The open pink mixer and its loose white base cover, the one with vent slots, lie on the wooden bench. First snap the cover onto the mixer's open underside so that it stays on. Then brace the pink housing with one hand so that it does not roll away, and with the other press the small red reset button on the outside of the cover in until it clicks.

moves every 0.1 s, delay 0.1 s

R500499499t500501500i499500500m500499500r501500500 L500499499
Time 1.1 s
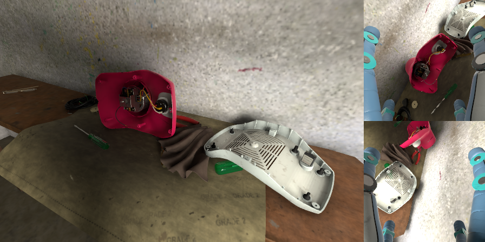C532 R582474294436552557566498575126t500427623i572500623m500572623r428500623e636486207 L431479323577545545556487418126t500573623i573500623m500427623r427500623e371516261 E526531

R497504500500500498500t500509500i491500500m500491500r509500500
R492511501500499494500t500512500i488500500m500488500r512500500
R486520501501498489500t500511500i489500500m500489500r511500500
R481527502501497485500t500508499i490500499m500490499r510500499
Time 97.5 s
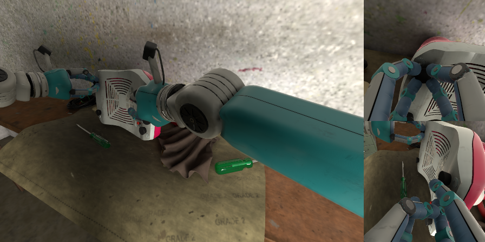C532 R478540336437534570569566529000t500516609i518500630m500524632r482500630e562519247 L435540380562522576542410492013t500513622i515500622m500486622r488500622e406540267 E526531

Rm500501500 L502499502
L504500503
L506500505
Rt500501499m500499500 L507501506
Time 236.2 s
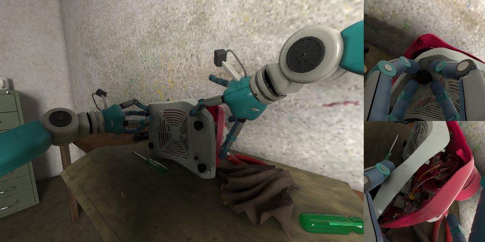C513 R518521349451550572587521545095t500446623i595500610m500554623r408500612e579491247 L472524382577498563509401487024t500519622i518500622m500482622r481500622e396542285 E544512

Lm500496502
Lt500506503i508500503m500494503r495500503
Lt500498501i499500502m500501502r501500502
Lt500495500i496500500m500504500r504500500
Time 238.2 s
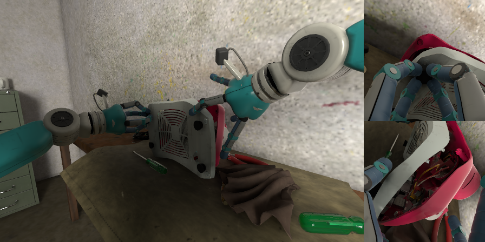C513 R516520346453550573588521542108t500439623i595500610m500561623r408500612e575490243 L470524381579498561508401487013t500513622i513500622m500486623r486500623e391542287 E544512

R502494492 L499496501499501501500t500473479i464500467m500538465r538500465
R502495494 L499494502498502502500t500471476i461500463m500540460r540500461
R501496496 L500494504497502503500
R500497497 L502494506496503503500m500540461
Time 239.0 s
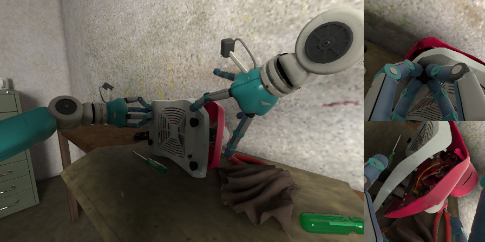C513 R520518344451550572587521545112t500437623i595500610m500562623r408500612e585489245 L474522385581508558515401493013t500512622i513500622m500486622r487500622e393536294 E544512

L506497508496503502500
L507498508496503502500
L507498508495503503500
L506498507496503503500
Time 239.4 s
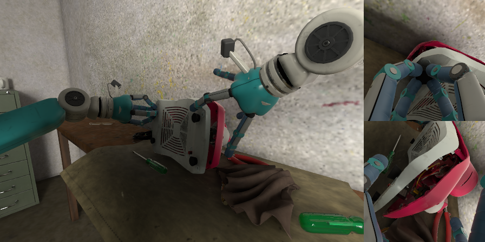C513 R520518344451550572587521545112t500437623i595500610m500562623r408500612e585489245 L477522389583515554519402499013t500512622i513500622m500486622r487500622e394532301 E544512

L505499506496502502500
L504499505497502501500
L503500503498501500500
L502499501498500500500
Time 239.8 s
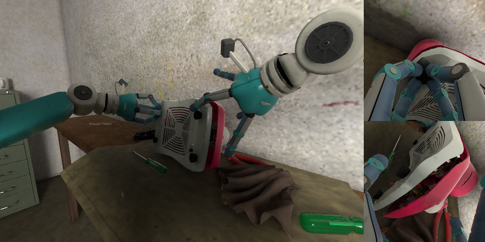C513 R520518344451550572587521545112t500437623i595500610m500562623r408500612e585489245 L479522392584522549523403503013t500512622i513500622m500486622r487500622e395529307 E544512

hold
L500498500
hold
hold
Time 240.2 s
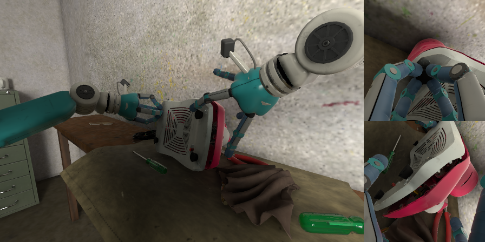C513 R520518344451550572587521545112t500437623i595500610m500562623r408500612e585489245 L480522393584523549524403504013t500512622i513500622m500486622r487500622e395529308 E544512

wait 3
L499498499
hold
L500498499499501499500
hold
hold
R499499500t500507500m500492500r495500496 L500498499499499499500
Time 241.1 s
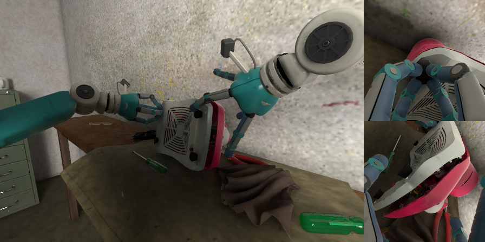C513 R520518344451550572587521545112t500437623i595500610m500562623r408500612e585489245 L480522393585522548523403504013t500512622i513500622m500486622r487500622e395529308 E544512

R498500502499500499500m500489500
R498501503m500495500 L501499499499499499500
R497501504m500495500 L502499499498499498500
R497502504499500500500 L503499500
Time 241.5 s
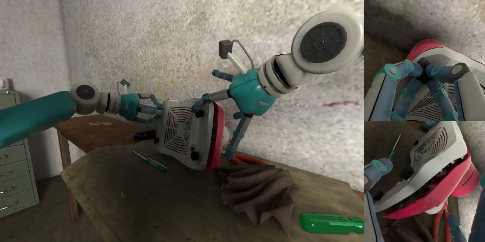C513 R520519345452551571587521544098t500443623i595500610m500554623r405500610e583489245 L480522393584522549523403505013t500512622i513500622m500486622r487500622e395529308 E544512

R497502505t500501500 L502499500499499499500t500471477i462499464r540499460
R497501505499499499500t500503500 L501498500
R497501504t500503500 L501498500
R498501503t500501500i501500499m500496500 L501498500500500500500
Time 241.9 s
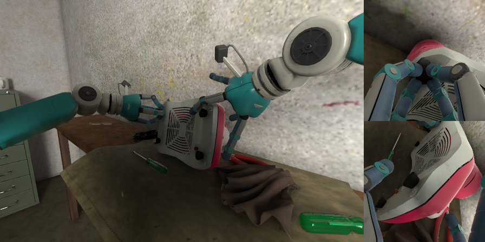C513 R515520346453552571588521542094t500445623i595500610m500552623r404500609e574489243 L479522392585522548521403506013t500512622i513500622m500486622r487500622e391529309 E544512

R498501502t500505500i499500500m500490500r501500501
R499500502499500500500t500501500i501500499m500498500r500500499
Rt500501500i503500498m500502500 L501499500
R500499501i503500497m500505500
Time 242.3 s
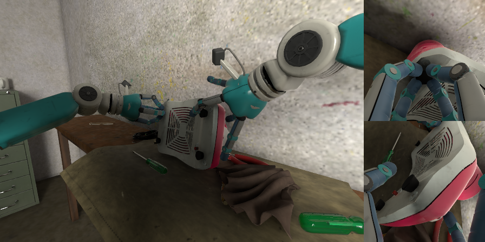C513 R518521349451553569587521545085t500449623i593500611m500547623r405500610e577490248 L481523393583522551522403507013t500512622i513500622m500486622r487500622e396529308 E544512

R500499500
Rr498500498
Rr498500498
Rt500505500m500496500r496500497
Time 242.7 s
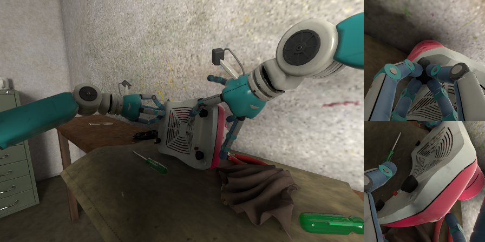C513 R515521347453553571588521542089t500448623i596500609m500551623r408500612e571490245 L479522392585522548522403506013t500512622i513500622m500486622r487500622e392529309 E544512

Rt500512500m500488500
hold
Rt500508500m500488500
Rt500510500m500489500
Rt500505499i499500501m500491498r499500499 Li462499464r540499459
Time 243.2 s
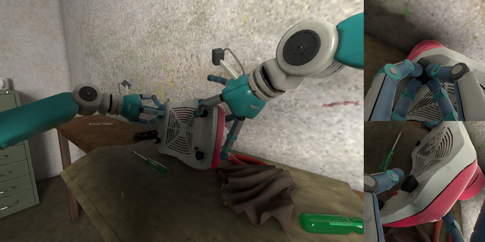C513 R518521349451553569587521545068t500459623i596500609m500540623r405500610e577490248 L481523393583522551522403507013t500512622i513500622m500486622r487500622e396529308 E544512

Rt500502500i501500500m500497500r498500498 Li462499464r540499459
Rt500505499i500500501m500492498r499500499 Li462499464r540499459
Rt500515496i496500504m500480494r501500501 Li462499464r540499459
Rt500524492i494500505m500468487r503500503 Li462499464r540499459
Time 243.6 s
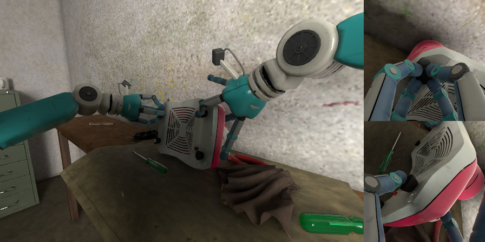C513 R515521347453553571588521542059t500463623i597500608m500536623r406500610e571490244 L479522392585522548522403506013t500512622i513500622m500486622r487500622e392529309 E544512

Rt500524491m500467485r506500504 Li462499464r540499459
Rt500524491i495500504m500467485r506500505 Li462499465r540499459
Rt500523492i495500504m500468486r505500504 Li462499465r540499459
Rt500522492i495500504r506500504 Li462499465r540499459
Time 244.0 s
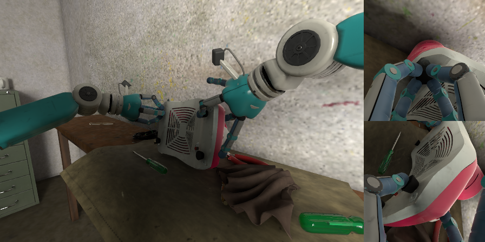C513 R518521349452553569587521544054t500466623i591500613m500533623r411500614e577490248 L481523393583522551522403507013t500512622i513500622m500486622r487500622e396529308 E544512

Ri494500504m500469487r504500503 Li462499465r540499459
Rt500521492i497500502m500470487 Li462499465r540499459
Ri498500501m500470488r502500501 Li462498465r540499459
Rt500520493i498500501r501500500 Li462498465r540499459
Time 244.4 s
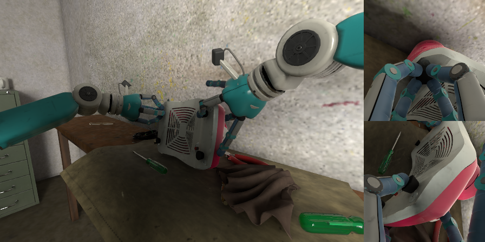C513 R518521349452553569587521544054t500466623i585500618m500533623r415500618e577490248 L481523393583522551522403507013t500512622i513500622m500486622r487500622e396529308 E544512

Ri497500502 Li462498465r540499459
Ri496500502r502500501 Li462498465r540499459
Rr505500502 Li462498465r540499459
Ri499500501r505500503 Li462498465r540499459
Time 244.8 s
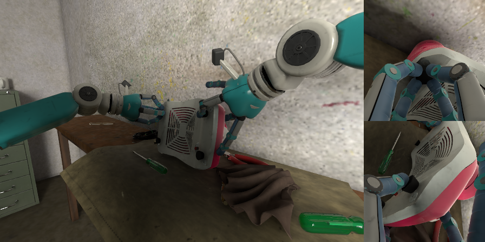C513 R518521349452553569587521544054t500466623i580500620m500533623r419500619e577490248 L481523393583522551522403507013t500512622i513500622m500486622r487500622e396529308 E544512

Ri498500501r504500502 Li462498465r540499459
Rm500471488r505500502 Li462498465r540499459
Ri501500499r504500502 Li462498465r540499459
Ri500500499 Li462498465r540499459
Ri499500500r504500502 Li462498465r540498459
Ri497500501 Li462498465r540498459
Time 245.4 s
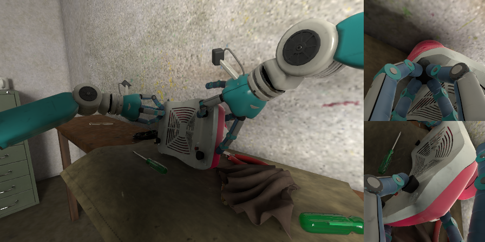C513 R518521349452553569587521544054t500466623i580500620m500533623r420500620e577490248 L481523393583522551522403507013t500512622i513500622m500486622r487500622e396529308 E544512

Ri496500502 Li462498465r540498459
Li462498466r540498459
Li462498466r540498459
Li462498466r540498459
Li462498466r540498459
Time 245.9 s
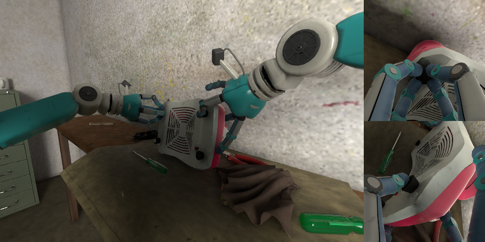C513 R518521349452553569587521544054t500466623i575500622m500533623r421500620e577490248 L481523393583522551522403507013t500512622i513500622m500486622r487500622e396529308 E544512

Li462498466r540498459
Li462498466m499540461r540498459
Li462498466m499540461r540498459
Li462498466m499540461r540498459
Li462498466m499540461r540498459
Li462498466m499540461r540498459
Lt500472478i462498466m499540461r540498459
Li462498466m499540461r540498459
Li462498466m499540461r540498459
Li462498466m499540461r540498459
Li462498466m499540461r540498458
Li462498466m499540461r540498458
Li462498466m499540461r540498458
Li462498466m499540461r540498458
Li462498466m499540461r540498458
Li462498466m499540461r540498458
Li462498466m499540461r540498458
Li462498466m499540461r540498458
Li462498466m499540461r540498458
Li462498466m499540461r540498458
Li462498466m499540461r540498458
Li462498466m499540461r540498458
Li462498466m499540461r540498458
L502499500i462498466m499540461r540498458
L503499500i462498466m499540461r540498458
L503499501i462498466m499540461r540498458
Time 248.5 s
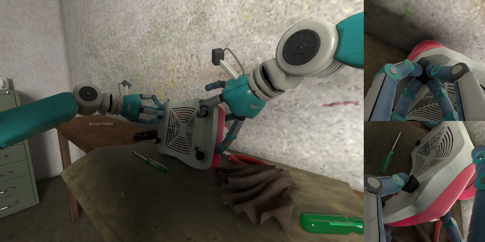C513 R518521349452553569587521544054t500466623i575500622m500533623r421500620e577490248 L481523393583522551522403507013t500512622i513500622m500486622r487500622e396529308 E544512

L504499501i462498466m499540461r540498458
L504500501i462498466m499540461r540498458
L504500501i462498466m499540461r540498458
Li462498466m499540461r540498458
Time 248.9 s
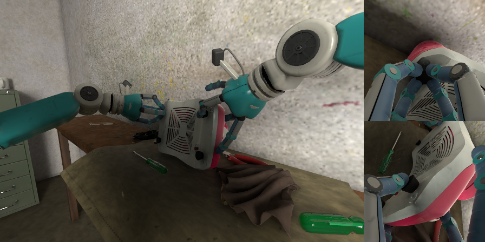C513 R515521347454553571588521542054t500466623i575500622m500533623r421500620e571490245 L480522393585522549522403506013t500512622i513500622m500486622r487500622e392529310 E544512

L505501501i462498466m499540461r540498458
Li462498466m499540461r540498458
Li462498466m499540461r540498458
Li462498466m499540461r540498458
Li462498466m499540461r540498458
Rm500471489 Li462498466m499540461r540498458
Li462498466m499540461r540498458
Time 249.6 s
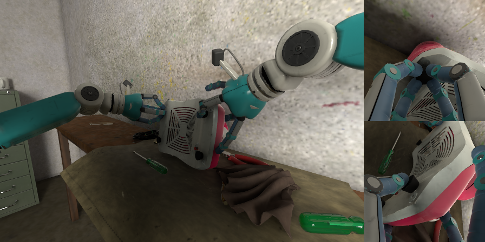C512 R517520352453553570588521543054t500466623i575500622m500533623r422500620e575488250 L482520397584522549522403506013t500512622i513500622m500486622r487500622e395527313 E544512

L505501500i462498466m499540461r540498458
L505501501i462498466m499540461r540498458
L506502501i462498466m499540461r540498458
Li462498466m499540461r540498458
Rt500519493m500471489 L507502501i462498466m499540461r540498458
Rm500472489 Li462498466m499540461r540498458
Lt500471476i461500462m500540462r539500461
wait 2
L507502502
L508502502
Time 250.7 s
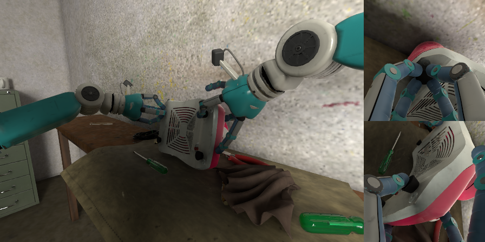C512 R517520352453553570588521543054t500466623i575500622m500534623r422500621e575488250 L482520397584522550522403506013t500512622i513500622m500486622r487500622e395527313 E544512

hold
L509502502
Rm500471489
L509502503
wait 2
L510502503
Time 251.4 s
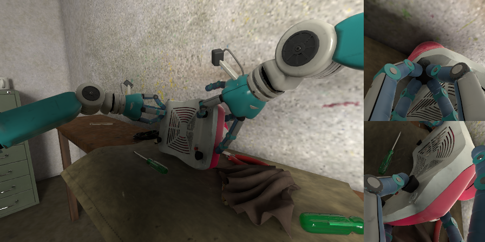C512 R517519352453553570588521543054t500466623i575500622m500534623r422500621e575488250 L482520397584522550522403506013t500512622i513500622m500486622r487500622e396527314 E544512

hold
hold
L511503503
hold
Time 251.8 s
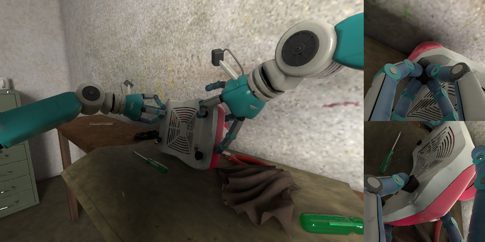C512 R517519352453554570588521543055t500466623i575500622m500534623r422500621e575488250 L482520397584522550522403506013t500512622i513500622m500486622r487500622e396527314 E544512

hold
hold
L512503504
hold
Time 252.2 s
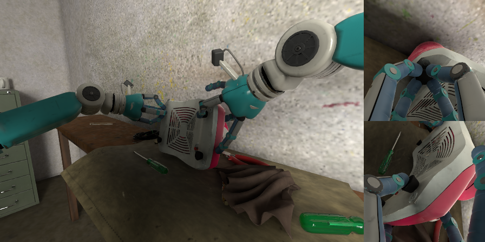C512 R517519352453554570588521543055t500466623i575500622m500534623r422500621e575488250 L483520397584522550522403506013t500512621i513500622m500486622r487500622e396527314 E544512

L513503504
hold
hold
L514503504
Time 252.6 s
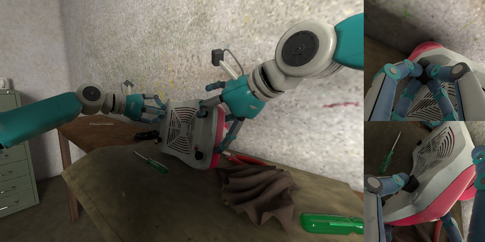C512 R517519352453554570588521542055t500466623i575500622m500534623r422500621e575488250 L483520398584522550522403506013t500512621i513500622m500486621r487500622e396527314 E544512

hold
Rm500471489
hold
hold
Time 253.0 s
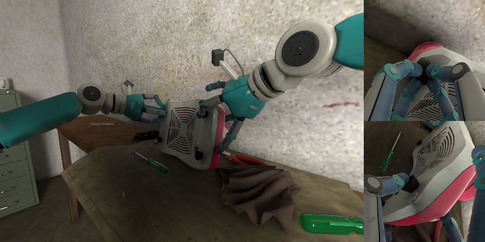C512 R517519352453554571588521542055t500466623i575500622m500534623r422500621e575488250 L483520398584522550522403506013t500512621i513500622m500486621r487500622e396527314 E544512

L514503505
hold
Rm500470488 L515504505
hold
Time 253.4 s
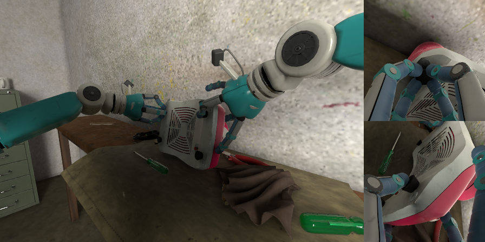C512 R517519352453553571588521542055t500466623i575500622m500534623r422500621e575488250 L483520398584522550522403506013t500512621i513500622m500486621r487500622e396527314 E544512

Rm500471489
L516504505
hold
Rm500470488
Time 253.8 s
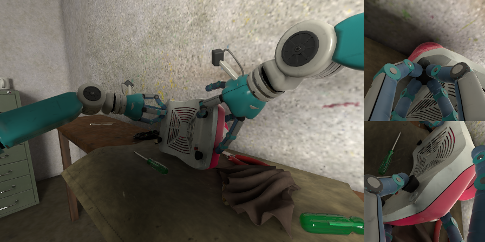C512 R517519352454554571588521542055t500466623i575500622m500535623r422500621e575488250 L483520398584522550522403505012t500512621i513500621m500486621r487500622e397527315 E544512

hold
hold
L514504505
L513503504
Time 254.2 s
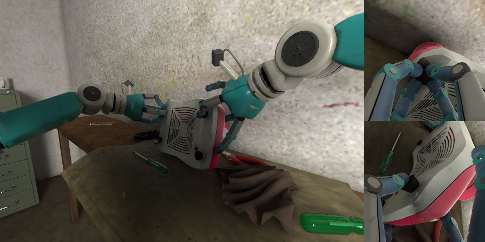C512 R517519352454554571588521542055t500466623i575500622m500534623r422500621e575488250 L483520398584522550522403505012t500512621i513500621m500486621r487500622e397527315 E544512

L512503503
L510503503
L509503502
L507502501
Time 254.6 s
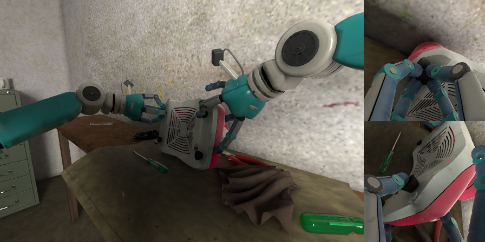C512 R517519352453554570588521542055t500466623i575500622m500534623r422500621e575488250 L483520397584522550522403505012t500512621i513500622m500486621r487500622e396527314 E544512

L506502501
L504502500
Rt500520493 L503501500
L502501499
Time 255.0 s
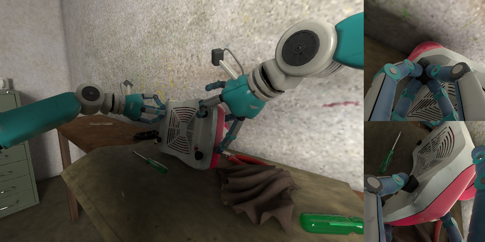C512 R517519352453554570588521543055t500466623i575500622m500534623r422500621e575488250 L482520397584522550522403506012t500512621i513500622m500486621r487500622e396527314 E544512

L501501499
L500500499
L500500499
L500499498
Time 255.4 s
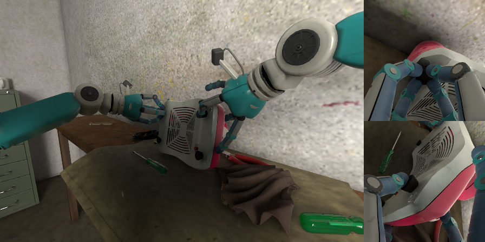C513 R514521347454554571588521542055t500466623i575500622m500534623r422500621e571489245 L480522393585522549522403506012t500512621i513500622m500486621r487500622e392529310 E544512

Rm500472489 L499499498
Rt500520493
hold
L499498499
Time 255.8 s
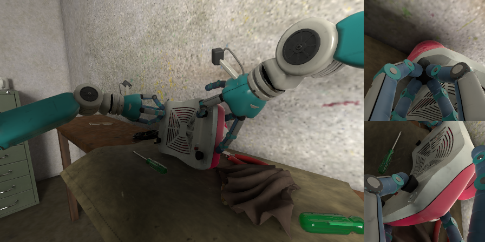C513 R515521347454554570588521542055t500466623i575500622m500534623r422500620e571489244 L480522392585522549522403506012t500512621i513500622m500486622r487500622e392529309 E544512

hold
hold
hold
hold
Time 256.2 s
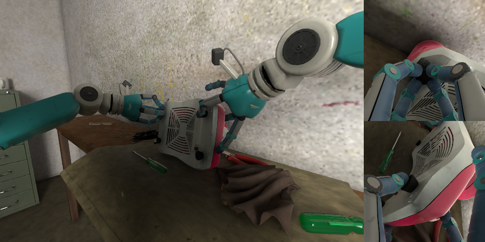C513 R518521349452554569587521545055t500466623i575500622m500534623r422500620e577490248 L482523393583522551521403507012t500512621i513500622m500486622r487500622e396529308 E544512

L499499499t500474481i464500469m500537469r537500468
Lt500476483i467500473m500535472r534500472
Lt500480488i472500480m500529480r529500479
Lt500484491i477500485m500524485r524500484
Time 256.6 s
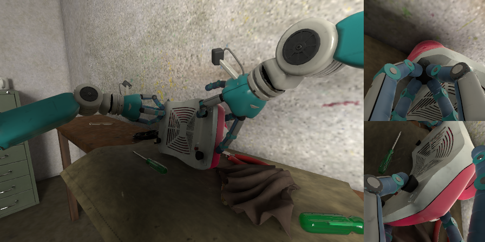C513 R518521349452554569587521545055t500466623i575500622m500534623r422500620e577490248 L482523393583522551521403507013t500513622i513500622m500486622r487500622e396529308 E544512

L500499499500500500500t500492496i488500494m500513494r513500493
Lt500500499i499500500m500501500r501500500
Lt500501500i501500500m500499500r499500500
Lt500501500i501500500m500498500r499500500
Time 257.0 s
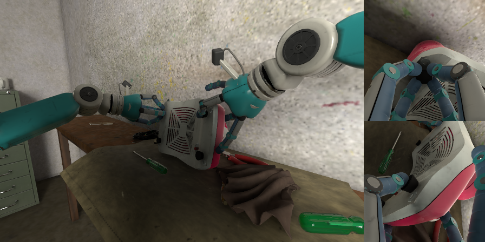C513 R518521349452554569587521545055t500466623i575500622m500534623r422500620e577490248 L482523393583522551521403506016t500515622i514500623m500485623r485500623e396530308 E544512

Lt500500499
Lr500500499
Lt500500499i500500499
L500499500m500500499
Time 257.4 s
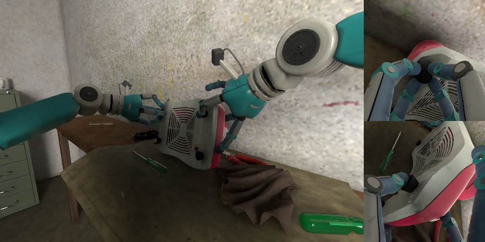C513 R518521349452554569587521545055t500466623i575500622m500534623r422500620e577490248 L482523393583522551521403507019t500516622i515500622m500484622r484500623e396530308 E544512

Lt500502499i502500499m500498499r498500499
Lr498500500
L498499499t500506500i506500500m500494500r495500500
Lt500504501i506500501m500495501r495500501
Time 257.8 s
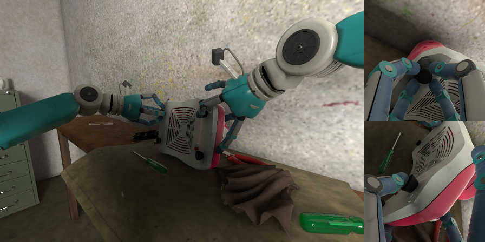C513 R518521349452554569587521545055t500466623i575500622m500534623r422500620e577490248 L482523393584522551521403507022t500517621i517500621m500482621r482500622e396530308 E544512

L497498498t500504502r495500501
L496497497t500502502
Lt500502501i502500501m500498501
L498498499
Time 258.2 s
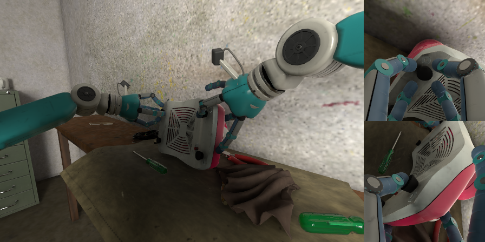C513 R518521349452554569587521545055t500466623i575500622m500534623r422500620e577490248 L480522392583522551521403507031t500522623i522500622m500478622r477500623e395529307 E544512

hold
hold
hold
L496498497
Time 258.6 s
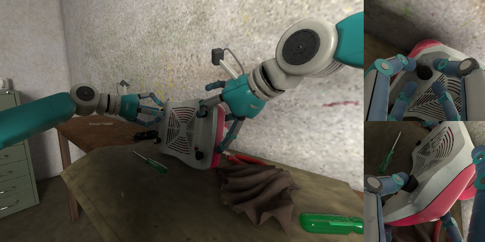C513 R518521349452554569587521545055t500466623i575500622m500534623r422500620e577490248 L480522392584522551521403507033t500523623i523500623m500477623r477500623e395529307 E544512

L492496495
L489495493
L488496490
L495500479
